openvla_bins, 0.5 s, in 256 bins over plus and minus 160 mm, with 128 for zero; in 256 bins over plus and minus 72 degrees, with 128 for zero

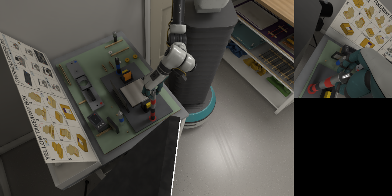R 30 -17 1037, 2 53 85, -89 39 -22, 18, tips 14 30 124, 24 63 125, 6 63 124, -10 41 57, -22 41 51. Base. Camera 1948, -1 -53 -85

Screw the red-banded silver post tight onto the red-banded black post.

127 128 128 127 105 91 68 125 115 131 129 136 130 127 134 129 129 127 129 128 128 129 128 128 128
